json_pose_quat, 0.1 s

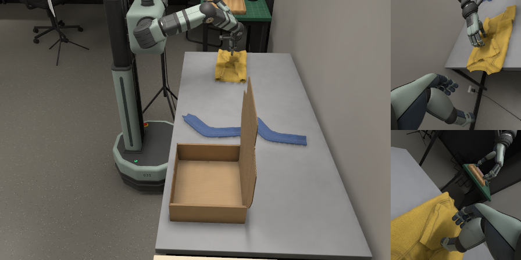R 502 150 840, -1 -1 -100, 0 100 -1, 41, tips 13 13 105, 18 66 105, 3 66 105, -11 66 102. L 456 415 925, -1 0 -100, -86 51 1, 60, tips 13 -3 105, 17 -76 105, 4 -75 106, -11 -76 102. Base. Camera 349 -1673 1702, -3 78 -63, 100 3 0
{"right": {"position": [0.502, 0.150, 0.840], "rotation": [0.004, 0.000, -1.000, 0.003], "gripper": 0.041, "thumb": [0.013, 0.013, 0.105], "index": [0.018, 0.066, 0.105], "middle": [0.003, 0.066, 0.105], "ring": [-0.011, 0.066, 0.102]}, "left": {"position": [0.456, 0.415, 0.925], "rotation": [0.006, 0.497, -0.868, -0.001], "gripper": 0.060, "thumb": [0.013, -0.003, 0.105], "index": [0.017, -0.076, 0.105], "middle": [0.004, -0.075, 0.106], "ring": [-0.011, -0.076, 0.102]}, "base": [0.000, 0.000, 0.000]}

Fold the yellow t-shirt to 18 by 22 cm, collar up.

{"right": {"position": [0.502, 0.147, 0.840], "rotation": [0.004, -0.001, -1.000, 0.001], "ring": [-0.011, 0.065, 0.102]}, "left": {"position": [0.457, 0.412, 0.926], "rotation": [0.004, 0.497, -0.868, -0.003], "index": [0.017, -0.075, 0.105], "ring": [-0.010, -0.076, 0.102]}, "base": [-0.002, 0.022, 0.000]}
